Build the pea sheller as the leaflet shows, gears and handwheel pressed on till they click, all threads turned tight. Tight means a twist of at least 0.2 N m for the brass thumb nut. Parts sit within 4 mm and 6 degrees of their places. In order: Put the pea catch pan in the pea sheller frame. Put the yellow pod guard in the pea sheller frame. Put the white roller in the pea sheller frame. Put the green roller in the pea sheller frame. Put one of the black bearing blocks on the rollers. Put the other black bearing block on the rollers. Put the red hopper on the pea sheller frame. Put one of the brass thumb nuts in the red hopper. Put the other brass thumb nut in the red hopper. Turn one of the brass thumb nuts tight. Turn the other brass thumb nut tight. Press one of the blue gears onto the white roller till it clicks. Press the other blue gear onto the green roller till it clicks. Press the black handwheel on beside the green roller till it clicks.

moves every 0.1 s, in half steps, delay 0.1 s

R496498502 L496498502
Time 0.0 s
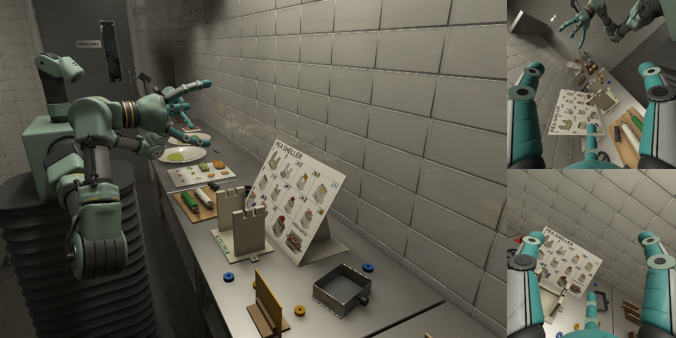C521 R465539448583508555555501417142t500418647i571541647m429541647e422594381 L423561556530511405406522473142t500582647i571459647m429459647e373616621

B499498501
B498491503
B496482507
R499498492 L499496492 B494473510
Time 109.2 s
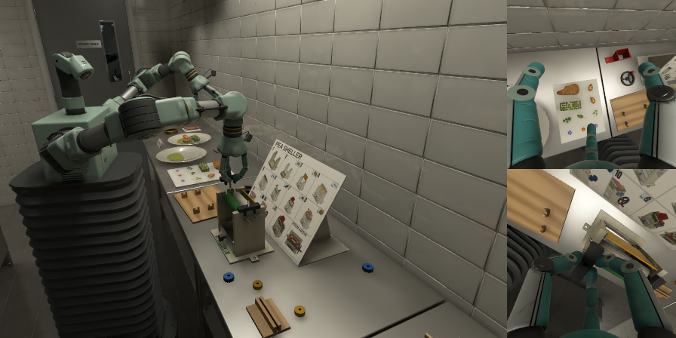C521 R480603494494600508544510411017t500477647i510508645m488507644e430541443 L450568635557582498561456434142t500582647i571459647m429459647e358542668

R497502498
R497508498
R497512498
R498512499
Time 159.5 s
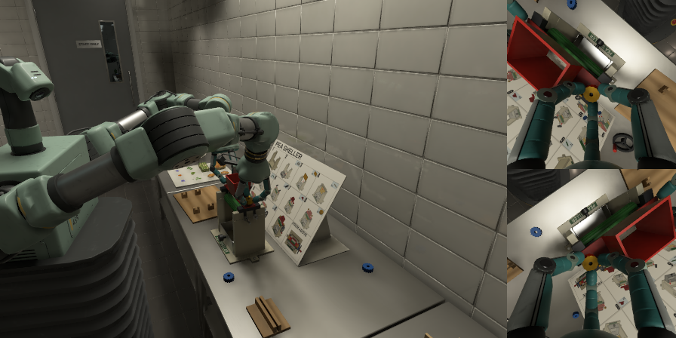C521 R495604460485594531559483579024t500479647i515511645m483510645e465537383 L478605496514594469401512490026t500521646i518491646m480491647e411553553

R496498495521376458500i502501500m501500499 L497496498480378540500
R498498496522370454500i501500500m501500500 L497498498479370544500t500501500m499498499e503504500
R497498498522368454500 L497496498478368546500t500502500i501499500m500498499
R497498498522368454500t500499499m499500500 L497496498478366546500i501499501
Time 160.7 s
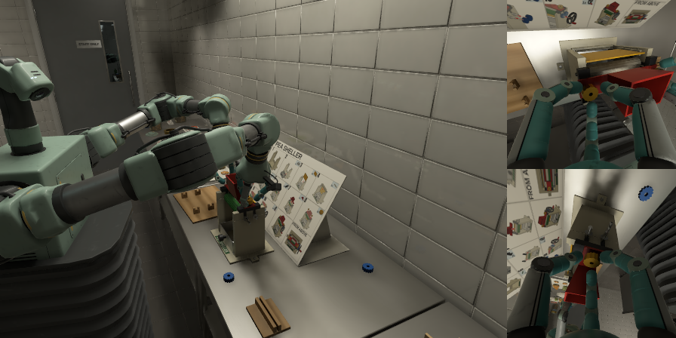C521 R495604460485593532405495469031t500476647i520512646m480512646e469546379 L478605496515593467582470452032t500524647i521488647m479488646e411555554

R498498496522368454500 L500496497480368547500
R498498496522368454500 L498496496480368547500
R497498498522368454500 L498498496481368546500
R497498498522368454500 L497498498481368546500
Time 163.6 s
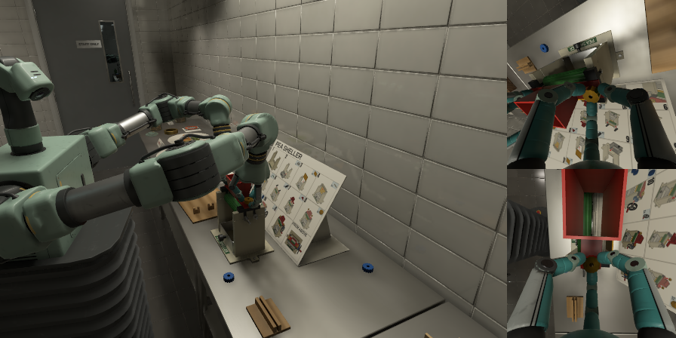C521 R495606460486595529597518486023t500481646i517509646m483511646e471550380 L478606496514595471452532582022t500520646i516490645m483491646e412556554

R497498498482638541500i495500498m502496498e498494506 L500496497520638457500m505501498
R497498498482638541500m502495499 L498496496520638457500
R495498496482636541500m501496499 L498496496520638457500
R496498495480636543500 L498498496520636457500t500496498i496503498m505502498
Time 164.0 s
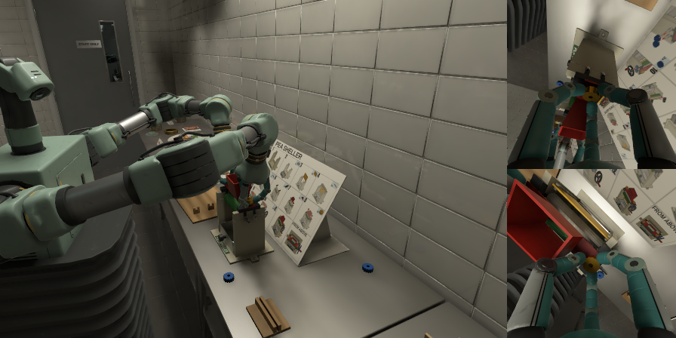C521 R495606460487595529548532418022t500481646i516508645m483510646e470549380 L478606496513595471536523590022t500519646i516490645m482491646e413555553

R495498496480636543500t500504498m504496498 L497498498520636457500t500497498i497503498m504501498
R495498496480638543500t500505498i495500499 L497498498520636457500e502494497
R495498496482638541500t500506497i494500498m506496497 L497498498520638457500i498504499m504499499
R495498496482638541500 L497498498520638457500
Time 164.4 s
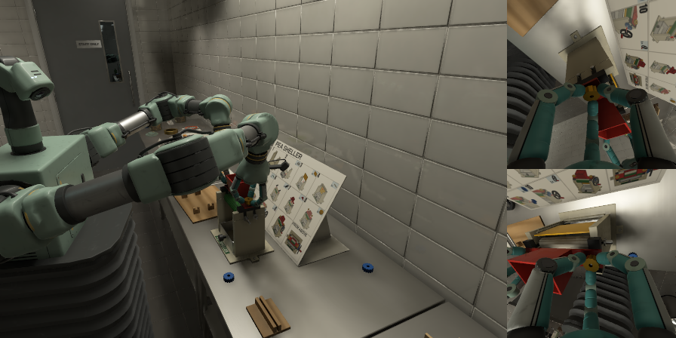C521 R495606460486595529464522409021t500482646i516508644m483509646e470548380 L478606496513595471594497534021t500519646i515490645m482492645e412554553

R494500498480638543500i494500499 L497500498518638456500m505499499
R496498499482638544500 L497500498518636456500i499504500m505498499
R496500499480636543500 L498498496520636457500m504499499
R494500498482636541500e496492509 L498498496520636457500i499504499m503501499e506494495
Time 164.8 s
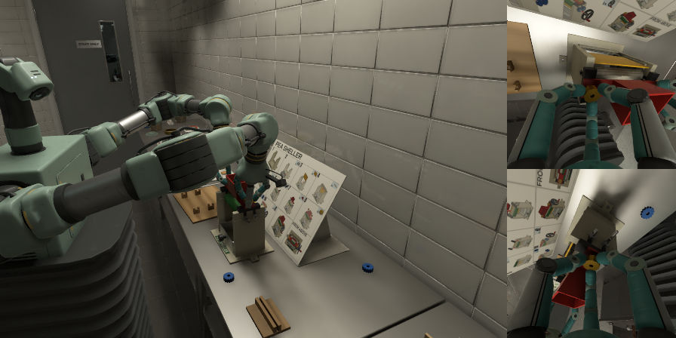C521 R495605460487595529406497467021t500483645i516508645m483509646e469546380 L478606496514595471584473453022t500520646i515490645m483491646e412554553

R494500498480636543500t500503499i492499497 L498498496520638457500
R494500498480638543500 L500498497520638457500i497505498m502502499
R496500499482638544500 L500496497520638457500t500497499
R496500499482638541500 L500498497520636457500
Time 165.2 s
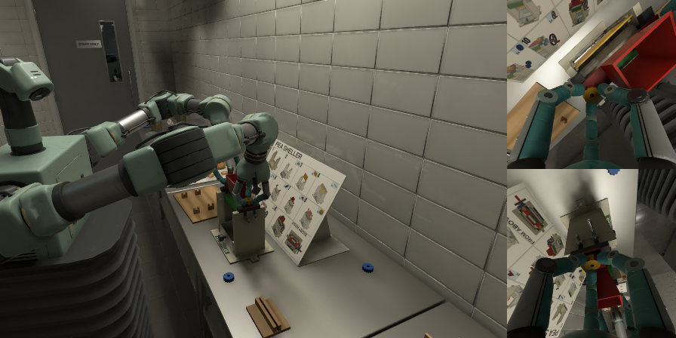C521 R495605460487595529416474548020t500484645i517509646m483510646e468544381 L478606496514595471513469406022t500519646i516490646m484490645e412553553

R496502499482636541500 L497498498520636457500t500496499i496505498m504502499
R494502501480636543500 L497498498520638457500t500497499i497504498m503501499
R497502500482636544500 L497498498520638457500i496505497m504501499e504494495
R497502500482638544500 L500498497518638459500t500498499i496505497m502501499
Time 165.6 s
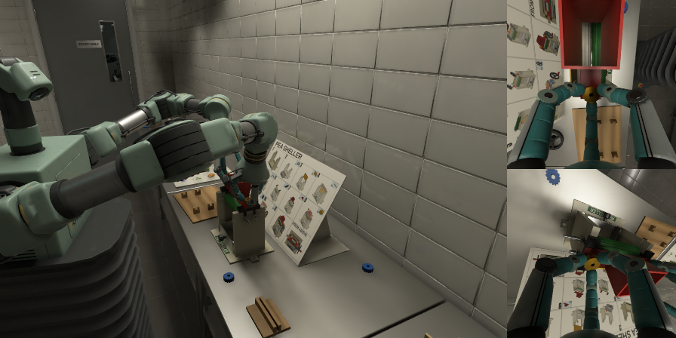C521 R495605460487595529487470594020t500483645i517509646m484510645e468542381 L478606496514595471433488427022t500518646i516490646m483491645e412553553

R497502500483630540500i492499497m504496499 L498498496517630460500
R497502500487592528500 L498498496512590471500
L497498498506546485500
R497502498 Lm504501499
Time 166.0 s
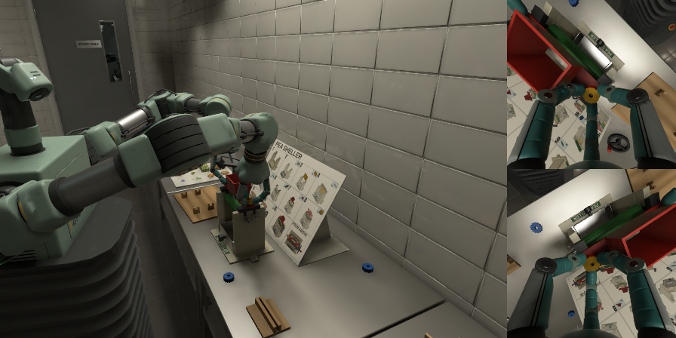C521 R495605460487595529561485577020t500482645i516508645m484509645e466540383 L478606496514595471401512493022t500518645i516489645m483491645e412552553

Lm505501499
R497502498500500500500 Lt500497499i495506497m506502498
Li494507496
hold
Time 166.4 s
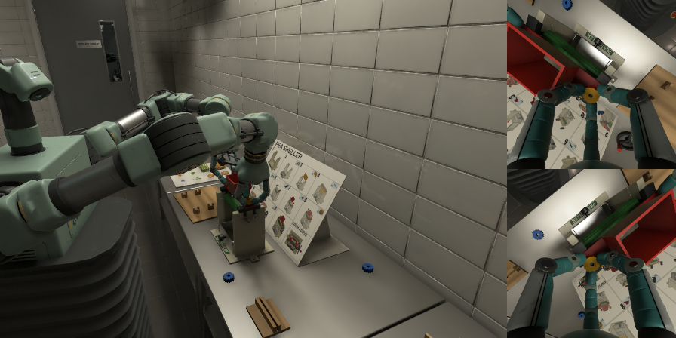C521 R495605460486595529566487574020t500482646i515508645m484509645e466539382 L478606496514595470401514499021t500518645i516490645m483491646e412552553

Rt500503499i495499498m503498499 Lt500498499i495505497m504502498
R498498499t500501500i498500500m501499500 L498496496t500499500i499502500m501501500
R497496498500498500500t500499500i501500500m499500500 L498494496t500501500i501499500m499500500
R497494498504488498500t500498500i502501500m498501500 L498494499496490502500t500502500i502499500m498499500
R497492498510472493500t500498500i502502500m498501500 L498494499491474506500t500502500
R498494496516436482500 L497494498486436519500
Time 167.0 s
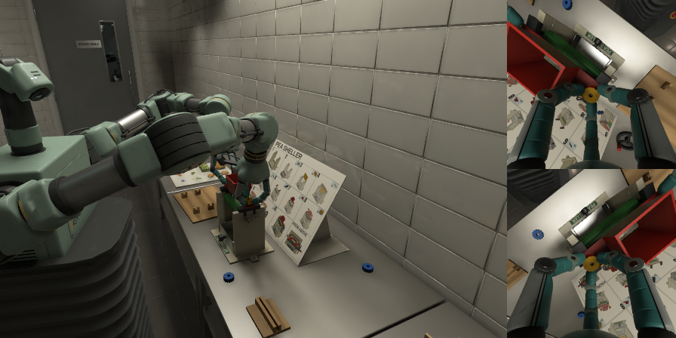C521 R495605460486595529565486574022t500480646i516508645m482509646e466539382 L478605496514594470401514498024t500519645i516489646m482490646e412552553

R498496496520402470500 L497492498482402531500
R498498496521378458500 L497494498480378540500t500501500i501500500m499499500
R498498496521370456500 L498496499479370544500e504500498
R497498498522368454500t500499500i501501500m500501500 L500496497478368546500t500502501i501500501
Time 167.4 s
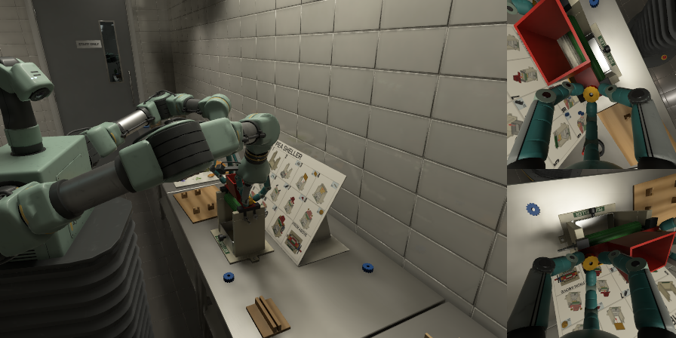C521 R495604460485593532519471594026t500479646i518510646m481510646e468542380 L478605496515593468414496450026t500521646i518488646m481489646e410553554

R497498498522366454500t500498500i502501500m499501500 L500496497478368546500t500502501i502500501m499499501
R497498498522366454500 L497496498480368547500t500502501
R497498498520368453500 L497498498480368547500i501500500
R497496498522368454500i501501501m499501501 L497498498481366546500t500501500
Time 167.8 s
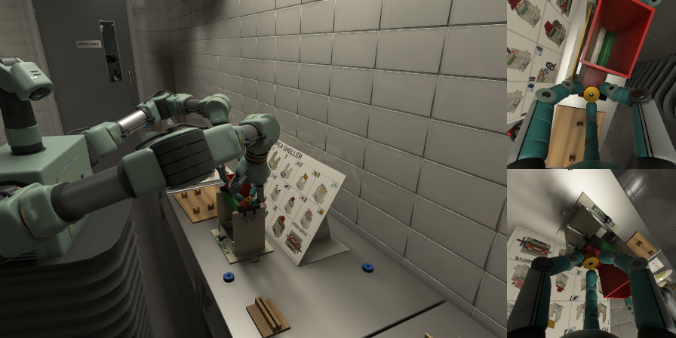C521 R495605460485593532438465571029t500477646i519511646m480511646e469545379 L478604496515593467480470407030t500523646i520489646m480488646e411553554

R497498498522368454500i501501501 L497498498481366546500e505498496
R497498498522368454500t500499501 L497496498481368546500
R497498498520368453500t500499500 L498496496478368546500
R497498498520368453500 L498496496478368546500
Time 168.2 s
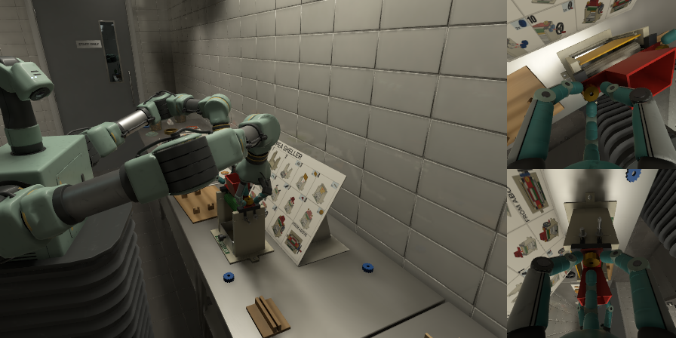C521 R495605460485593533401484499030t500477646i520512646m480511646e470547378 L478605496515593468561466428031t500524646i520488646m480488647e411553554

R497498498520368453500 L497498498478366546500
R497498498522368454500 L498498499480368547500
R498498496522366454500 L497498498480368547500e506498495
R498496496522366454500 L498496496480368547500
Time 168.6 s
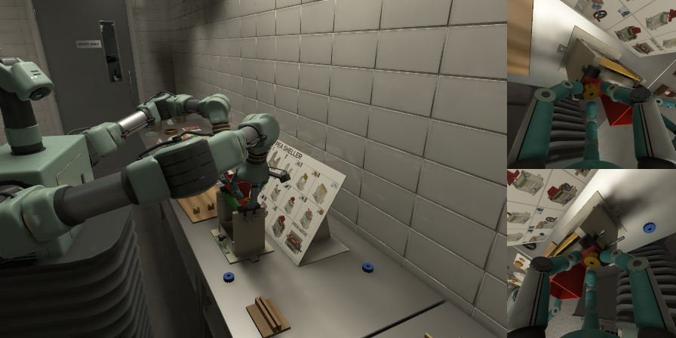C521 R495605460485593532433514428031t500476646i520512647m480512647e470549378 L478605496515593467599484500031t500524646i520488646m480488647e411554554

R498496496520368453500 L498496496481368546500
R498496496520368453500 L498496496481368546500
R497498498522368454500 L497498498480368547500
R497498498521368456500 L497498498478368546500m499500500
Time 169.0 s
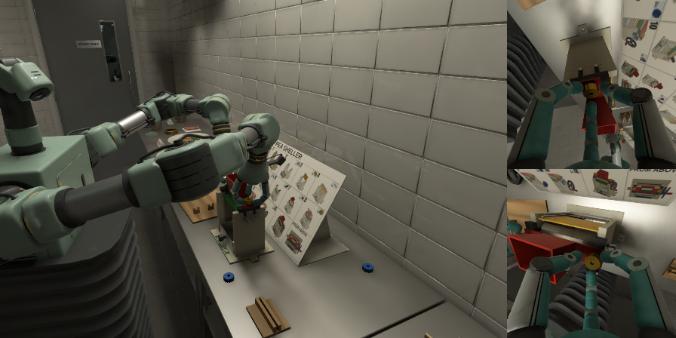C521 R495604460485593532511534407031t500476646i520512647m480512647e471550378 L478604496515593468568514572031t500524646i520488646m480488647e411554554

R498498496521368456500 L500498497480366547500
R498500496519368454500 L500500497481366546500e505498496
R497502498518366453500 L498500496482366547500
R496502499518366453500 L498502496484368545500
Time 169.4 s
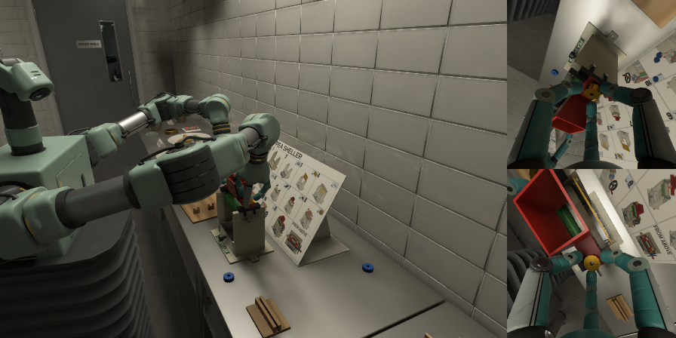C521 R495605460485593532582530451031t500476646i520512647m480512647e471551378 L478605496515593468490534593031t500524646i520488646m479488647e411555554

R496502499515374456500 L497502498485376544500
R497500498512412471500 L497500498490412530500
R497500498506454485500 L497498498494454515500
L498498496
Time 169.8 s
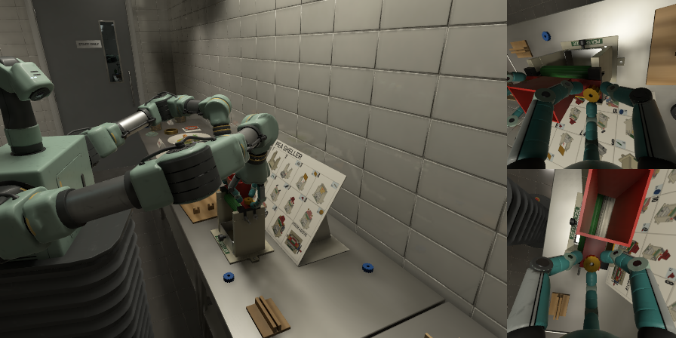C521 R495605460486594530597507522031t500476646i520512647m480512647e471551379 L478605496514594470423530557031t500524646i520488646m479488647e412555554

hold
hold
Rt500503500i497498500m504498500 Lt500496500i497502500m504502500
Rt500504500i496498500 Lt500495500i496502500
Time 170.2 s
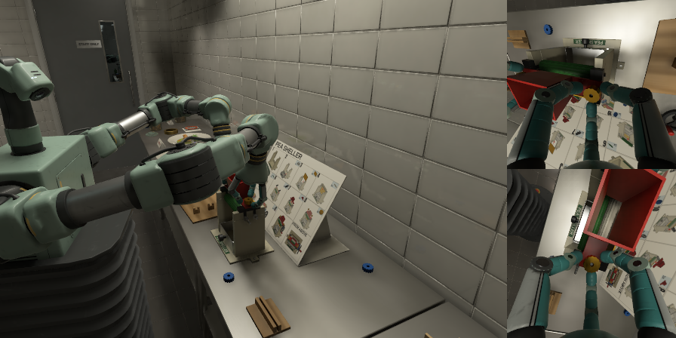C521 R495606460486594530596505529031t500476646i520512647m480512647e471551379 L478606496514594469419529551031t500524646i520488646m479488647e412555554

Ri496498500 Lt500499500i499500500m501501500
Rt500500499i498499499m503498498 Lt500497498i496502498m504502498
Rt500502498i495497497m507496496 Lt500495498i494503497m506504497
Rt500501499i497498498m506497497 Lt500495498
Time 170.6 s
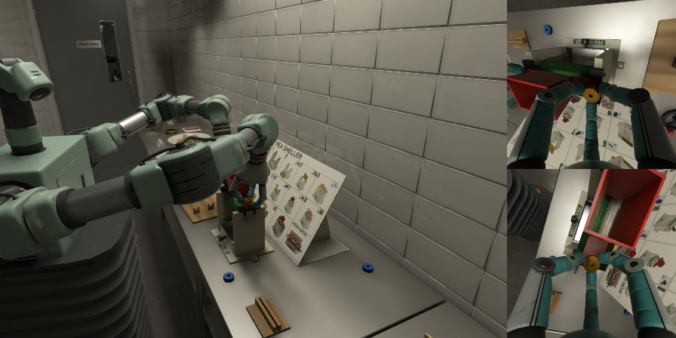C521 R495606460486594530596505528025t500479646i517510646m482510647e471551379 L478606496514594469419529551024t500521646i517490646m483490646e412555554

Rt500501500m504498498
Ri498499499m503499499 L497496498
R497496498499508502500i497499499m504498499 L497496498501508498500
R497496498490546513500i498499499 L497498498510546487500
R497496498484590525500 L497498498518590473500i495503498m506503498
R497498498481622536500i497499499 L497498498522622464500m506502497
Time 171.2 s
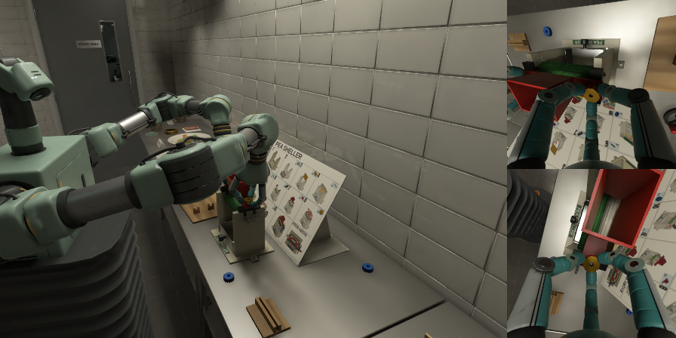C521 R495606460486594530597508521023t500480645i517509646m483510646e471551379 L478606496514594470424530558022t500519646i516490645m483491646e412555554

R498498496480634540500i497500499m502497499 L497498498521634458500i496505498m507502497
R498498496482638541500i497501499 L497498498520636457500t500497499e504492495
R497498498482638541500t500502500i496501499m503496498e498494509 L497498498520638457500
R497498498482638541500t500502499i495500498m503495498 L497496498518638459500m508503496
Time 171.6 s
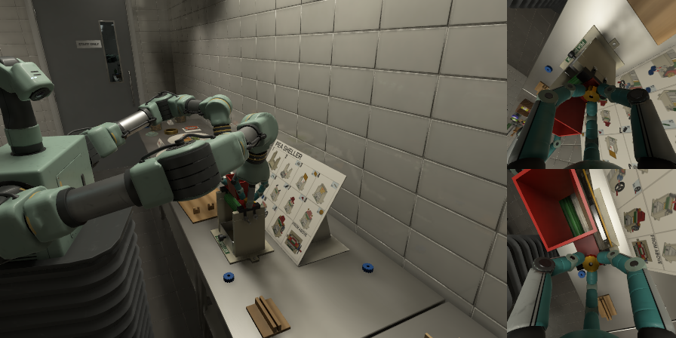C521 R495606460487595528580527447023t500480645i517508646m483510646e471550380 L478606496513595471493530595022t500519645i515490645m483491646e412554553

R497496498482638541500t500503499i495499498m504495497 L498498496518638459500
R497496498482638541500i495498498 L498498499518638459500t500496498i498504498
R497498498480638540500i496498499m504495498 L498498499520638457500t500496498i499503499m505502498
R497498498480636540500 L500498497520636457500t500497499i501503500m503501499
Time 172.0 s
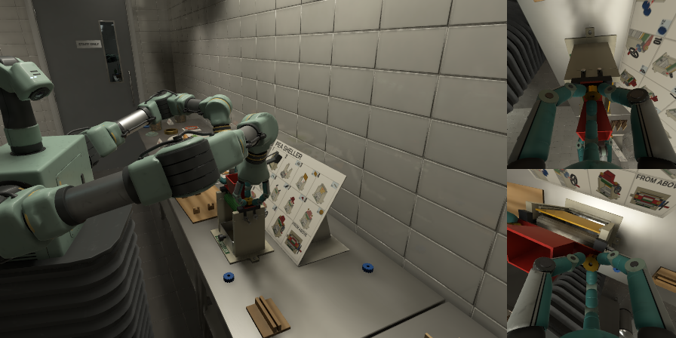C521 R495605460487595528506529405022t500481645i516509645m484510646e470549380 L478606496513595471572511569021t500520646i514491645m484491645e412553553

R496498499482636541500t500503499i494498498m505494497 L500498497520636457500
R497498498482638541500 L500498497518638459500i500504500m504501499
R498500499482638541500 L500498497518638459500t500496498i498504499m505502498e504494495
R498500499482638541500 L500498497518638459500t500495498i497505499
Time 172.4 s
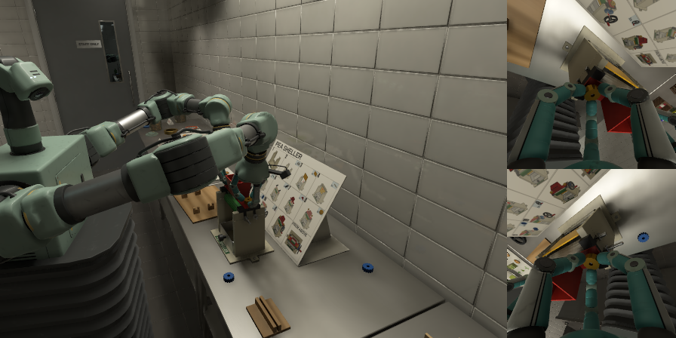C521 R495605460487595528428510431021t500481645i516509645m484509646e470548380 L478606496513595472598484493021t500520646i515490645m484491645e412553553

R498500499482638541500m504496498 L500500497518638459500
R498500499482638541500 L498498496518638459500
R500500497480638540500 L498500496518638459500t500495498i497506498m503502499
R498500496480638540500 L498500496518638459500
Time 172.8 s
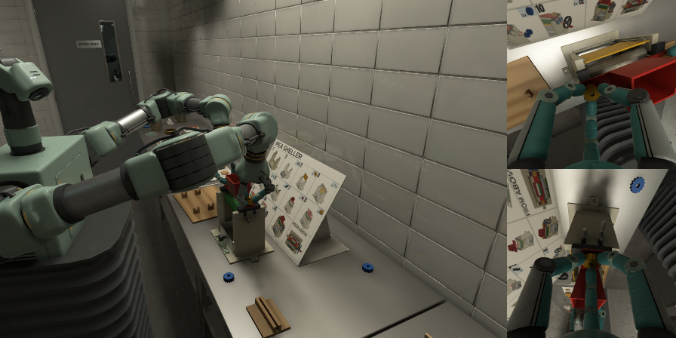C521 R495605460487595529402484508020t500481645i516509646m485508645e469547381 L478606496513595472554470421020t500520646i516490646m486491644e412551552

R498500496480638540500 L498498496518638459500
R498500496482638541500e496490509 L498498496518638459500i496506497e502496497
R498500496482636541500 L496498495518638459500
R495500496482638541500i493496497 L496500495518638459500
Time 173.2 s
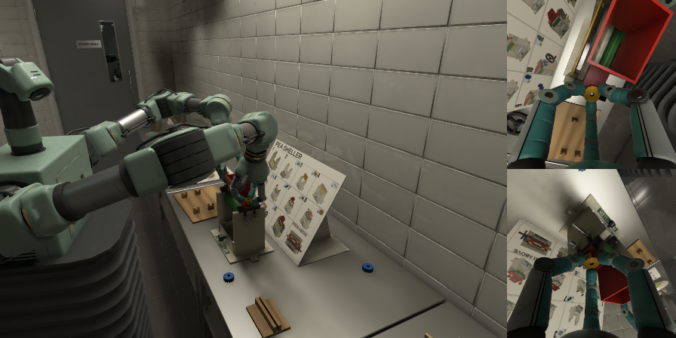C521 R495605460487595528447469579021t500481645i516510646m485509645e469545381 L478606496513595472470477407020t500519646i516491646m486491644e412551552

R495502496482638541500 L496500495518638459500
R495502496482638541500t500504498i496496497 L496500495518636459500
R495502496483630540500 L496500495516630462500
R494502498487590528500 L495500496512592474500
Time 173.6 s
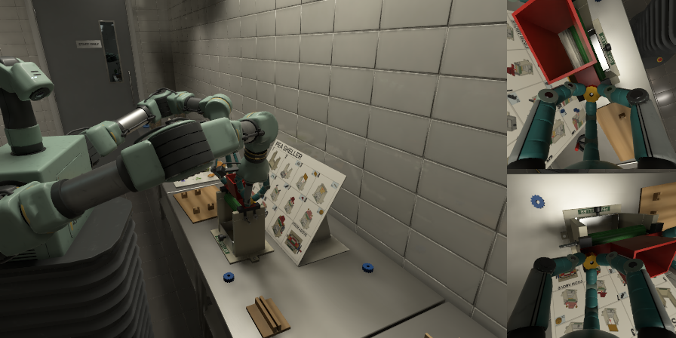C521 R495605460487595528530476592019t500481645i514509645m485508645e468542382 L478605496513595472408501460020t500518645i516491645m485491645e412551552

R494502498494546515500t500503499i498498500m502498500 L497502498
Li497501499m506503498
hold
L497502498500500500500
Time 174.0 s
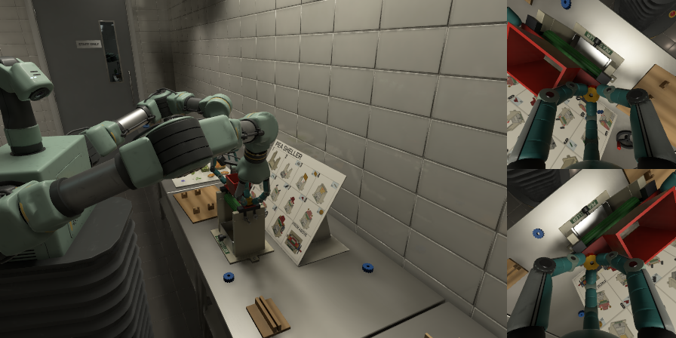C521 R495605460487595529567487573019t500481645i514508645m485508646e467541382 L478605496513595472401514500019t500518645i515494644m484491646e412551552

R496502499t500502499i499499500m502498499 Lt500498499i498500500m505503498
R496498499t500501500m501499500 L498498496t500499500i499500500m502501499
R496496499500496500500t500499500i501500500m499500500 L498496496500498500500t500501500i501500500m499500500
R496494499504488498500t500498500i502501500m498501500 L497494498494488501500t500502500i502499500m498499500
R497494498512472494500t500498500i503502500m498501500 L498494499488472506500t500502500
R496494495518436483500 L497494500484436518500e494504505
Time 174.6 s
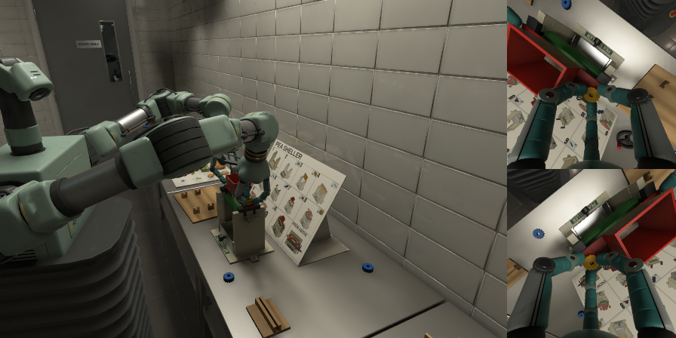C521 R495605460486595529565487575021t500480646i515508645m483508646e467541382 L478605496514595471401514499022t500519645i515493644m482490646e412551553

R496496495520400470500m500501500 L497494498482400531500t500501500i502499500m499499500
R496496495521378458500t500501500 L497494498480376540500t500502501i503498501
R497496498524370455500 L497498498478370543500t500503501i503497501m498499500
R497498498522368454500t500499500i501501501m498501500 L497498498478368546500t500503501i502497502
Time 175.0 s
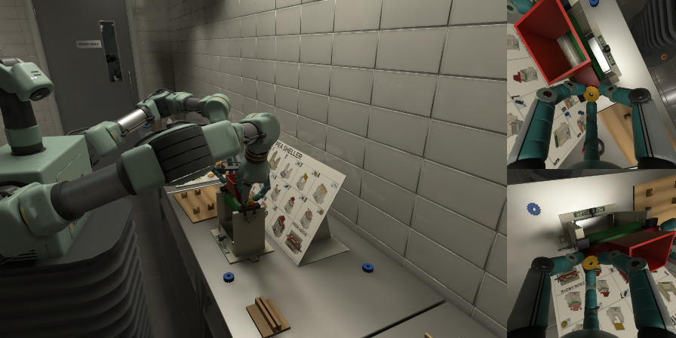C521 R495604460485594532518471594025t500479646i517510645m482509646e468543380 L478604496515594468414497450026t500521645i518492645m481489646e410552554

R498500499522368454500i502501501 L497498498478368546500m499499501e505498496
R498498499520368453500m498501500 L500496497480368547500i501499501
R498498496522368454500t500499500i502501500m499501500 L500496497481368546500i501499500
R495496496520366453500i502501500 L498498496481366546500
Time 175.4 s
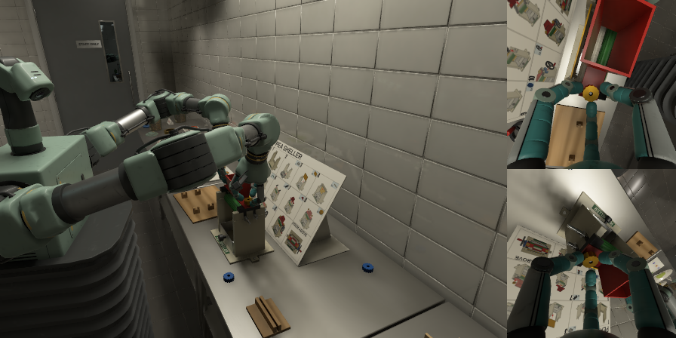C521 R495604460485593533439465571028t500478646i518511646m480510646e469546379 L478604496515593467480471407031t500523646i520489647m479488647e410552554

R496498495521368456500t500499501 L497498498479366544500
R497496498520368453500t500499501i501501501m500501501 L497498498478368546500
R498498499522368454500 L497496498478368546500
R497498498522366454500 L497496498480368547500e505498496
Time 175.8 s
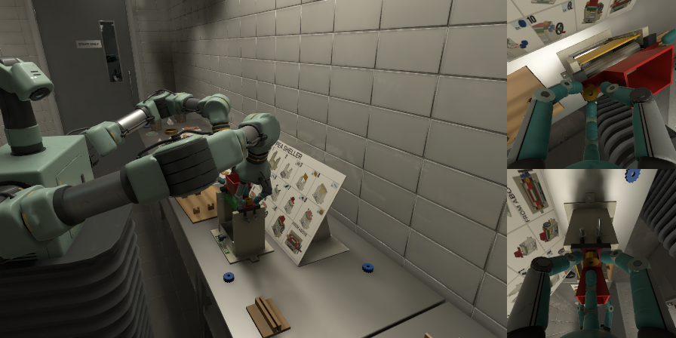C521 R495604460485593532401484499030t500477646i520512646m480511646e470548378 L478605496515593468560465428032t500523646i521488646m479488647e410552554

R498498496522368454500 L497496498481368546500
R498498496520368453500 L498498496481368546500
R498498496520368453500 L498498496481368546500
R497498498520368453500 L498498496478366546500
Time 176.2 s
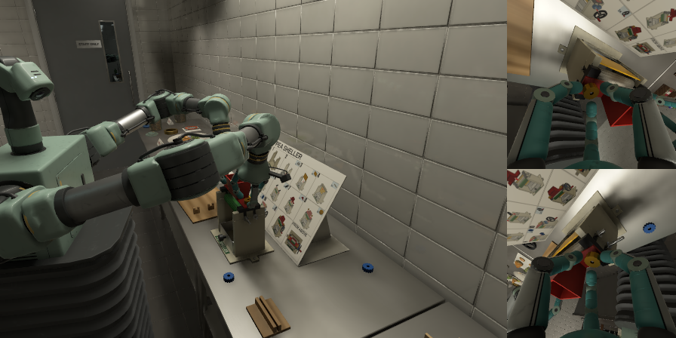C521 R495604460485593533433514427031t500476647i521512647m480512647e470549378 L478605496515593468599484500032t500523646i521488646m479488647e410552554

R497496498522368454500 L498496499478366546500e505500496
R497496498522366454500 L498496499478366546500
R498498496521366456500 L497496498480368547500
R497498498521368456500 L498496496480368547500
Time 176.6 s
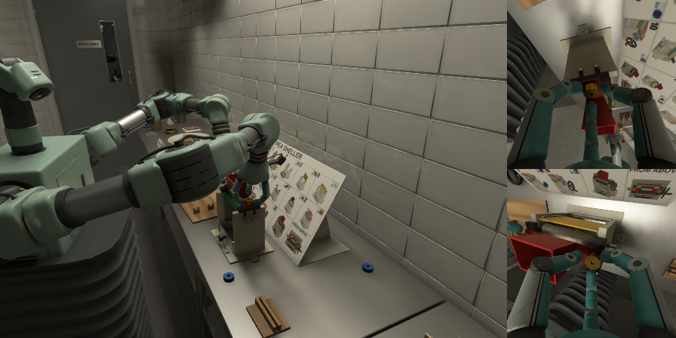C521 R495604460485593533511534407031t500476647i521512647m480512647e471550378 L478605496515593467568514572031t500523646i521488646m479488647e410552554

R497498498522368454500 L498498496480368547500
R497500498520368453500 L498500496481368546500e505498496
R497502498518366453500 L498502496482368547500
R497502498518366453500 L498502496484368545500
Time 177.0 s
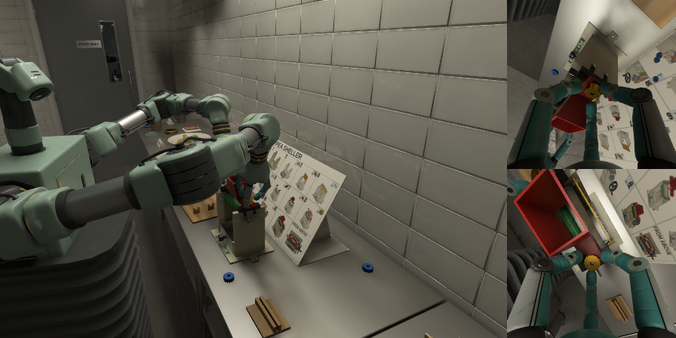C521 R495604460485593532582530451031t500476647i521512647m480512647e471551378 L478605496515593468490534593031t500523646i521488646m479488647e410553554

R497502498515374456500 L497502498485374544500
R497500498512412471500 L497500498490412530500
L497498498495454516500
R497498498501486496500 L500498497
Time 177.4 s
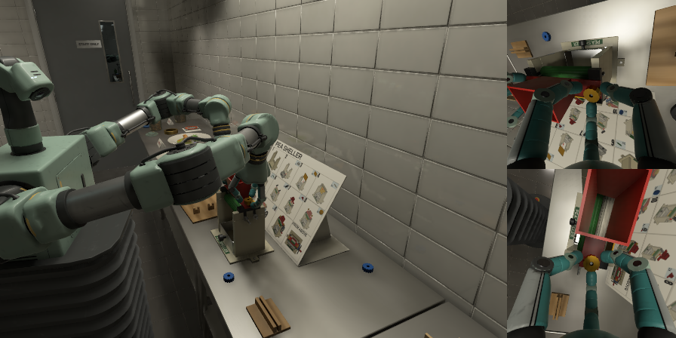C521 R495605460486594530597507523031t500476647i521512647m480512647e471551379 L478605496514594470423530557031t500523646i521488646m479488647e411552553

hold
hold
Rt500504500i496498500m504498499 Lt500497500i497502500m504503499
Rt500503499i497498499m505497498 Lt500496500i496502500
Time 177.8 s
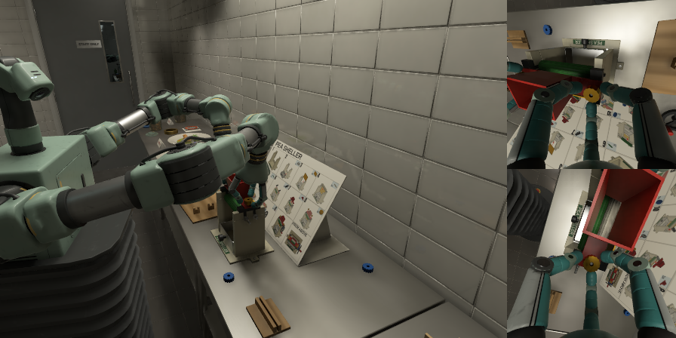C521 R495605460486594530596505529031t500476647i521512647m480512647e471551379 L478606496514594470419528551031t500523646i521488646m479488647e412552553

Rt500506498i492495497m509495497 Lt500496500i496502500m504502500
Rt500505497i493495496m509495496 Lt500498499i497501499m503501499
Rt500505498i494496497m509495496 Lt500496498i494503497m507504497
R497496498t500502500i497499499m506497498 Lt500498499i497502498m504502498
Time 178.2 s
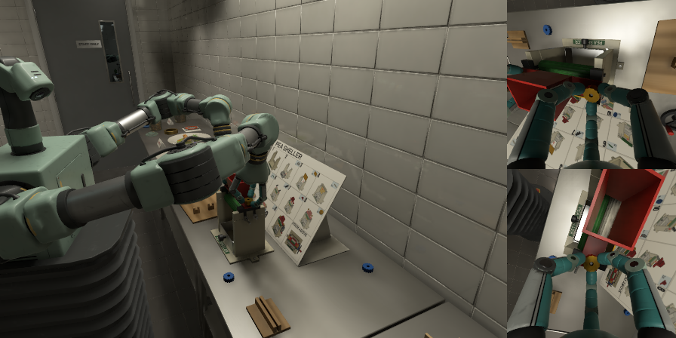C521 R495605460486594530596505529022t500481645i516509645m483510646e471551379 L478606496514594470419528552023t500520646i517490646m483490646e412552553

R497496498499508502500 L497496498502508497500t500498499m504503498
R497498498492546511500 L497496498510546487500t500497499i497502499m504503498
R497498498482588524500 L497498498518590473500
R496498499479620534500 L498498496522622464500m505502498
R496498499480632537500m504496498 L497498498522634461500t500498499i498503499e510490490
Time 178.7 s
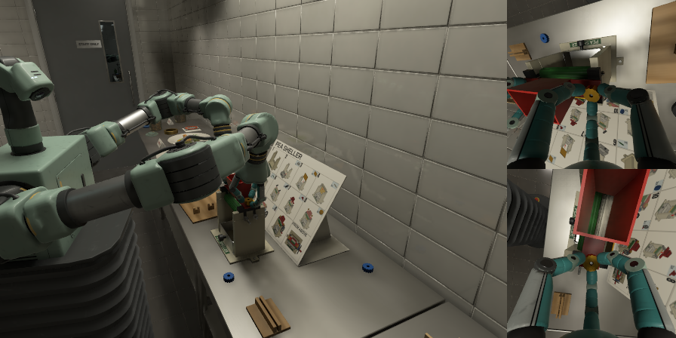C521 R495605460487595529599512506022t500481646i516509645m484510647e471551380 L478606496513595471435530570022t500519646i516490646m483491646e412552553

R497500498481636538500m504495497 L497498498520638460500
R497500498481636538500t500503499i496499499m505494497 L497496498517638460500
R497498498484634538500t500504498i495499498m506493496 L497498498517638460500i499504499
R498498499482634537500i494499498 L498498499518638459500t500497499i498503499m506502497
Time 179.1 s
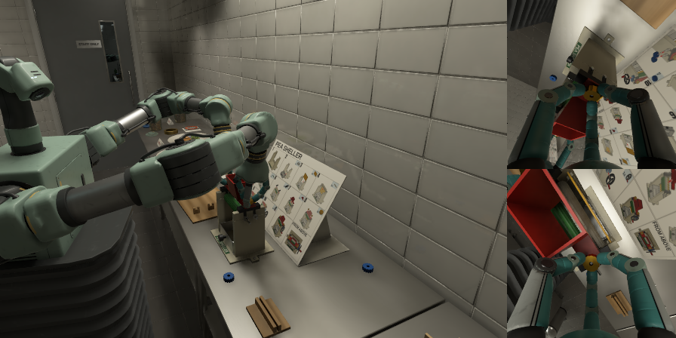C521 R495606460487595527567529432022t500481646i516509645m484510646e470550381 L478606496513595472515526595022t500520646i516490646m483491646e412551552

R497498498482634537500t500504498 L498498499518638459500i499503499m506501498
R497500498483636540500t500501499i497500499m504497498 L498496496518638459500e504494495
R497500498483636540500i496500499m505497498 L498498496518638459500m505501498
R497500498483636540500t500502499i495500499m506497497e498496509 L498498496518638459500
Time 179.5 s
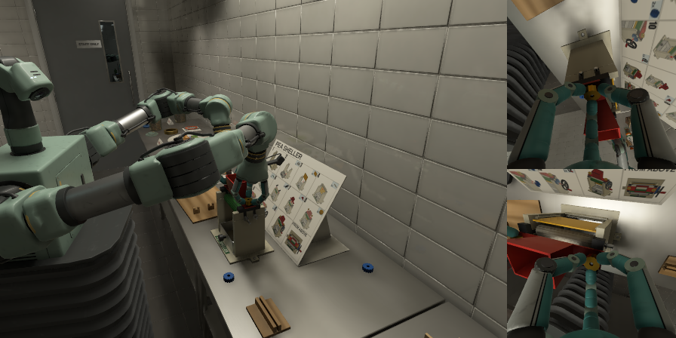C521 R495605460488595527489526404020t500482645i516508645m483509646e470549381 L478606496513595472585504553022t500520646i516491645m484491646e412551552

R497498498483636540500t500503499i494500499m507496497 L500498497518638459500
R497500498483636540500t500504499 L500498497518638459500t500496498i497503499
R497502498483634540500i493499498 L500498497518638459500t500495498i496504498m505502498
R497502498483634540500t500503499i492499497 L498498496518638459500t500495498i495505498m506502498
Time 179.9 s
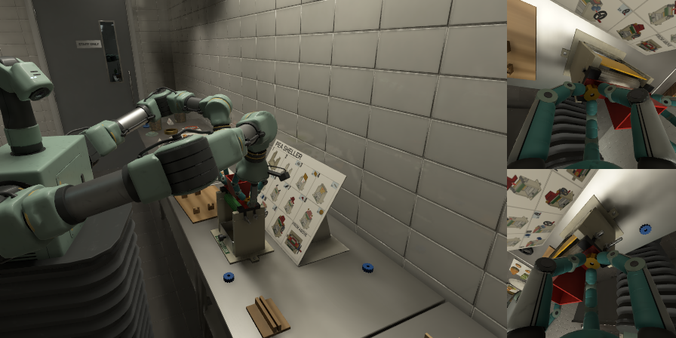C521 R495605460488595528418506443020t500482645i517509645m485508646e470548381 L478606496513595472594479472022t500520646i517490645m485491645e412550552

R497502498481634538500m505497498 L498498496518638459500
R494502498481636538500m504497498 L498498496518638459500m505502498e506498495
R496500499483636540500 L500500497519638462500i494506497
R496500499483636540500 L500500497519638462500
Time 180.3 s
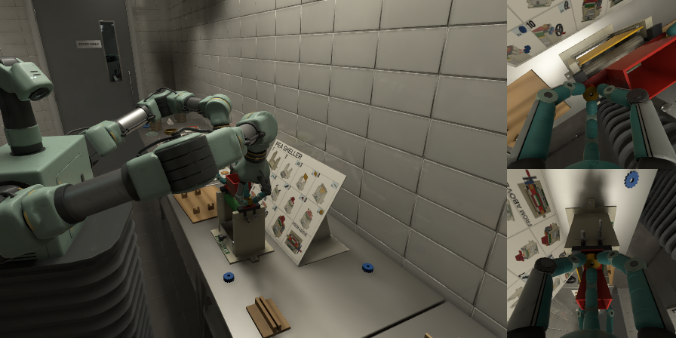C521 R495605460488595527404482521019t500483645i517508645m486509645e470547381 L478605496513595472534470411020t500518645i517490646m485492645e412550552

R496500499483634540500 L500500497517638460500
R496500499483634540500 L500500497518638459500m506499499
R497502500483634540500 L500500497518638459500e505498496
R497502498483634540500t500502499i495500498m501497499 L498500496518638459500
